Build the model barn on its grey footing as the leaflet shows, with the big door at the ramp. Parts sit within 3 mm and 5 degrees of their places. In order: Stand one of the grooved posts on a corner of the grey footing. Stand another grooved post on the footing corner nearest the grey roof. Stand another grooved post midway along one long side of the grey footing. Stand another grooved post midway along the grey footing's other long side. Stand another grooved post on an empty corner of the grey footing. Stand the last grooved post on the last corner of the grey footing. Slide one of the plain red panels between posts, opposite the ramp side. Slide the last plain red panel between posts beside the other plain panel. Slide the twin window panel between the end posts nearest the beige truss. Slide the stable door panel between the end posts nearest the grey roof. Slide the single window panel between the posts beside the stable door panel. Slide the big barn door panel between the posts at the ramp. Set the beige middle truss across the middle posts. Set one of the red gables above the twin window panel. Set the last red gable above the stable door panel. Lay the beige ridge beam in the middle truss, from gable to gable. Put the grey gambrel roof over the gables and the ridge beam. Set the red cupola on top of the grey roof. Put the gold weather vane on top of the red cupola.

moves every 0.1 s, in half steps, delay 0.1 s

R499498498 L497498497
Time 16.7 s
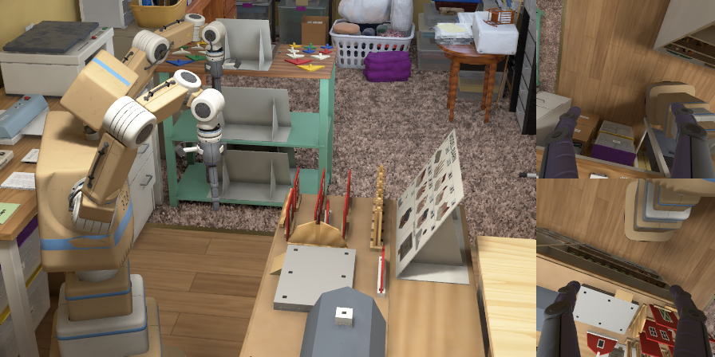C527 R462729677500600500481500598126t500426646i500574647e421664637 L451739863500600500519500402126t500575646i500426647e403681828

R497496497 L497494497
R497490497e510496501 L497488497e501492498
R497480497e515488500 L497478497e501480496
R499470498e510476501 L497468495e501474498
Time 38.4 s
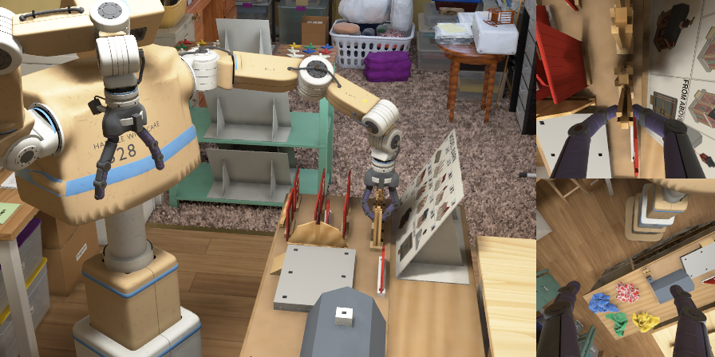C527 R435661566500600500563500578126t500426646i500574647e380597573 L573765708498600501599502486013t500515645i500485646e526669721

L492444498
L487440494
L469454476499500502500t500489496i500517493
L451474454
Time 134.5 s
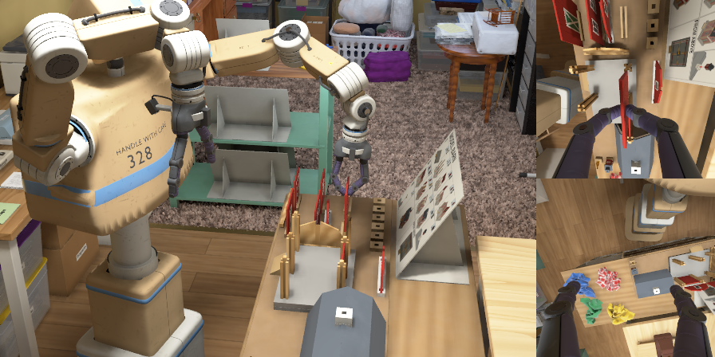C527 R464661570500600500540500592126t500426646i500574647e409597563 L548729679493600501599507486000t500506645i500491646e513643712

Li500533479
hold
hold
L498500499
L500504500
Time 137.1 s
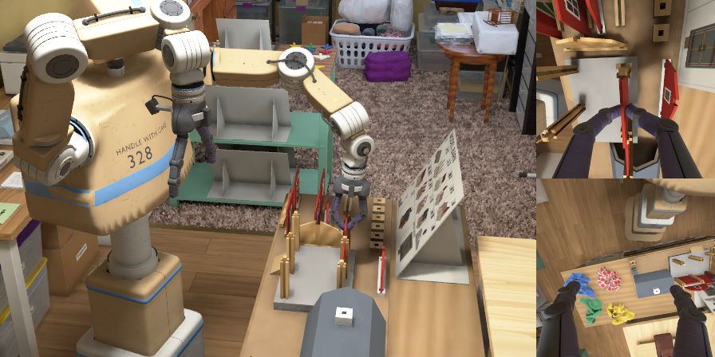C527 R464661570500600500540500592126t500426646i500574647e409597563 L548756678493600501599507486000t500506645i500491646e515659709

L498522501
L498518501500500500500
L496514501
L496506501t500480489i500533478
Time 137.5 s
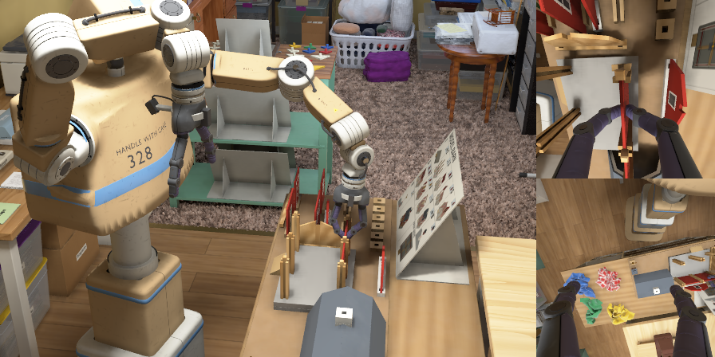C527 R464661570500600500540500592126t500426646i500574647e409597563 L548762678493600501599507486000t500506645i500491646e515664707

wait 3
Lt500490495i500518491
Lt500501500i500501500
Lt500502500i500498500
Lt500504500i500496500
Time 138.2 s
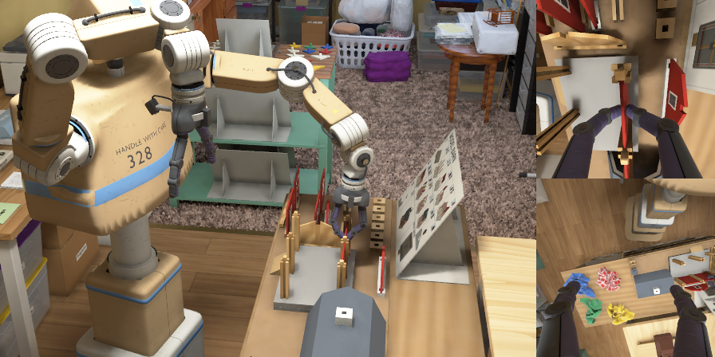C527 R464661570500600500540500592126t500426646i500574647e409597563 L548762678493600501599507486000t500507645i500490646e514665707

Lt500511500i500490500
Lt500518500i500484500
Lt500513500i500489500
hold
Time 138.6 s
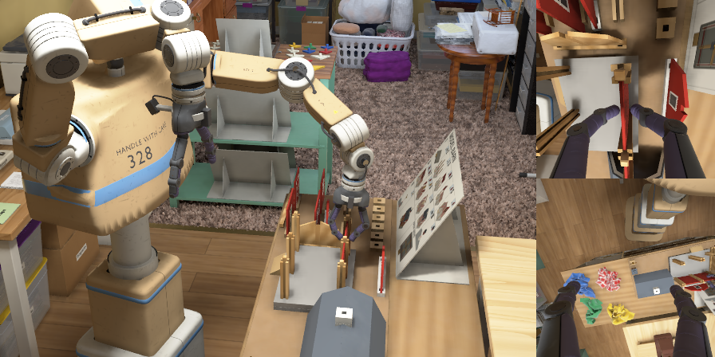C527 R464661570500600500540500592126t500426646i500574647e409597563 L548763678493600501599507485021t500519646i500481646e514665707

hold
hold
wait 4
L498488501
L498470501
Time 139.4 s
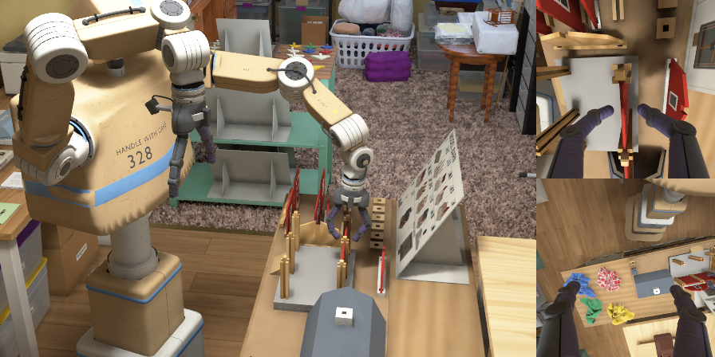C527 R464661570500600500540500592126t500426646i500574647e409597563 L548763678493600501599507485033t500525646i500475646e514665707

L496452501
L496438501
L495438503
L496450501
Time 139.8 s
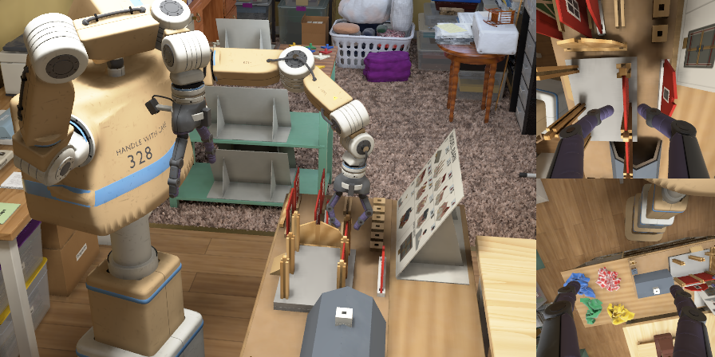C527 R464661570500600500540500592126t500426646i500574647e409597563 L548752678494600500599506486033t500525646i500475646e515659710

L498468501
hold
hold
L496498501
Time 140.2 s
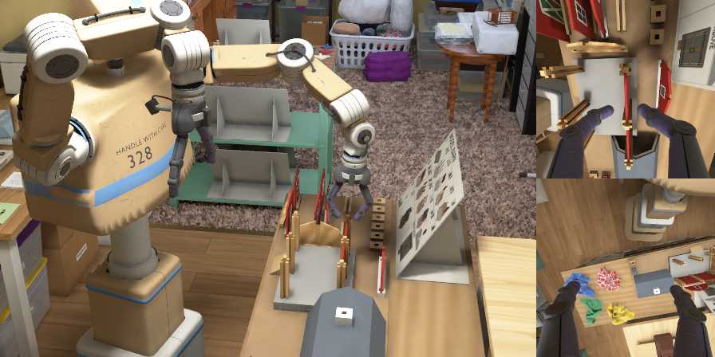C527 R464661570500600500540500592126t500426646i500574647e409597563 L548747678493600500599507486033t500525646i500475646e515654711

hold
L496496501 B502498505
B506492518
B512485536
B518479551
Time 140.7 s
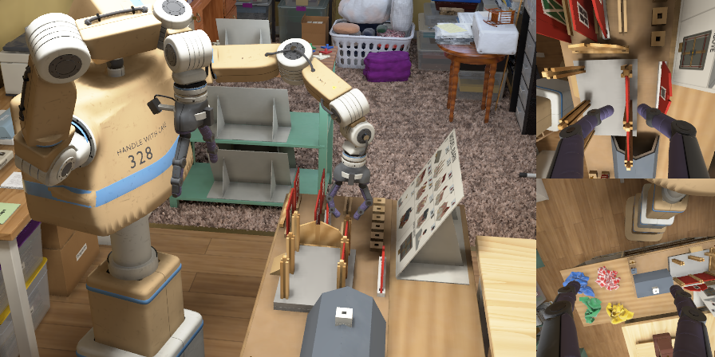C527 R468660570500600500536500593126t500426646i500574647e416597558 L548747681493600500599507489033t500525646i500475646e513654712

B521476557
B521476557
B518479552
B512485536
